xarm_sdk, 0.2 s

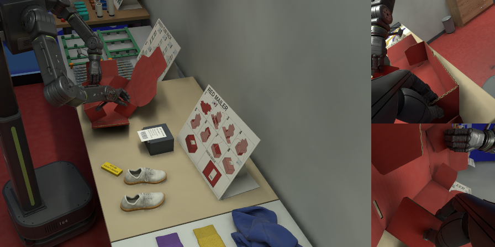R 381 -292 86, 64 -21 -74, 32 95 1, 0, tips 14 35 104, 18 44 106, 3 43 105, -10 36 101, -24 40 92. L 329 -15 75, -18 6 -98, 33 94 0, 0, tips 13 -33 104, 18 -43 105, 3 -41 105, -11 -40 102, -23 -39 91. Base. Camera -369 -1810 1241, 47 64 -60, 82 -57 4
right.set_servo_cartesian([381.1, -291.7, 86.3, 179.5, 42.1, 161.0])
right.set_gripper_position(0)
right.move_thumb(14.0, 34.7, 103.5)
right.move_index(17.7, 43.6, 105.9)
right.move_middle(3.0, 43.4, 104.9)
right.move_ring(-9.6, 35.6, 100.8)
right.move_little(-23.5, 40.0, 91.6)
left.set_servo_cartesian([329.4, -15.0, 74.7, 179.9, -11.1, 160.9])
left.set_gripper_position(0)
left.move_thumb(13.3, -33.4, 104.3)
left.move_index(17.8, -43.1, 104.8)
left.move_middle(2.8, -41.5, 105.1)
left.move_ring(-10.6, -40.1, 102.0)
left.move_little(-23.0, -39.3, 91.2)
base.move(0.0, 0.0, 0.0)

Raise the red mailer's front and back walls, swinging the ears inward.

right.set_servo_cartesian([369.7, -288.4, 82.0, 179.6, 50.3, 161.1])
right.move_thumb(16.3, 71.9, 77.5)
right.move_index(14.7, 13.8, 87.9)
right.move_middle(4.5, 30.2, 96.8)
right.move_ring(-9.7, 37.1, 101.5)
right.move_little(-23.4, 40.0, 91.6)
left.set_servo_cartesian([341.1, -20.4, 68.8, 180.1, -20.8, 160.9])
left.move_thumb(19.5, -74.5, 75.4)
left.move_index(15.5, -21.2, 91.8)
left.move_middle(4.5, -28.5, 98.1)
left.move_ring(-9.6, -35.5, 99.8)
base.move(-0.2, 0.0, 0.0)
